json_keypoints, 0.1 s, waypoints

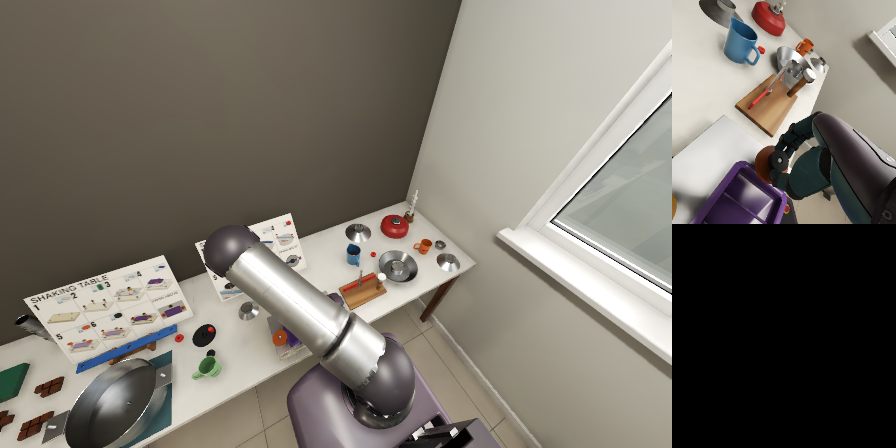R 370 -46 115, 1 -2 -100, 12 -99 2, 21, tips 15 27 124, 23 64 126, 6 63 126, -10 43 56, -22 42 51. Base. Camera 15 118 990, 63 -32 -71, -46 -89 0
{"arm": {"points": [368.6, -44.2, 235.4, 367.2, -25.7, 115.1, 372.2, -66.8, 115.8], "thumb": [14.8, 27.3, 124.0], "index": [23.2, 64.4, 125.6], "middle": [6.4, 63.1, 125.5], "ring": [-10.3, 43.2, 56.0], "little": [-22.0, 42.1, 50.8]}, "base": [0.0, 0.0, 0.000]}

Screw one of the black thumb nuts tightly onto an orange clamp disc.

{"arm": {"points": [368.5, -43.6, 235.3, 369.5, -32.5, 115.0, 369.0, -59.4, 115.5], "thumb": [16.0, 39.9, 121.1], "index": [22.6, 57.3, 124.0], "middle": [5.9, 57.2, 124.0], "ring": [-10.6, 42.7, 55.8], "little": [-21.3, 41.3, 51.5]}, "base": [0.2, 0.2, 0.000]}
